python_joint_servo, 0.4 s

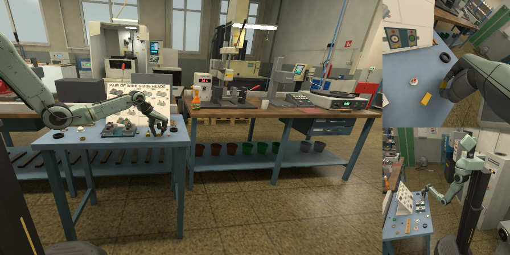R joints 59 18 85 -5 -66 8, 405 -538 881, 0 0 -100, 40 -92 0, 9, tips 20 36 148, 21 75 150, 8 52 79, -14 50 70. Torso joints 733. Base. Camera -602 -560 1320, 92 -16 -37, -15 -99 5
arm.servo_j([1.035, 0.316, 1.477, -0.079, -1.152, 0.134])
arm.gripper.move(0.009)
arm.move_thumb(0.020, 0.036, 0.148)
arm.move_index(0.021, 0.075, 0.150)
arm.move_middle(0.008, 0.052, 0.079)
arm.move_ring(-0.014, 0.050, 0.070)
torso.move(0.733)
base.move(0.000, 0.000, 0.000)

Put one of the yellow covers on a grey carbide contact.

arm.servo_j([1.002, 0.295, 1.618, -0.122, -1.277, 0.198])
arm.gripper.move(0.000)
arm.move_thumb(0.021, 0.043, 0.146)
arm.move_index(0.022, 0.068, 0.148)
arm.move_middle(0.008, 0.053, 0.077)
arm.move_ring(-0.014, 0.051, 0.068)
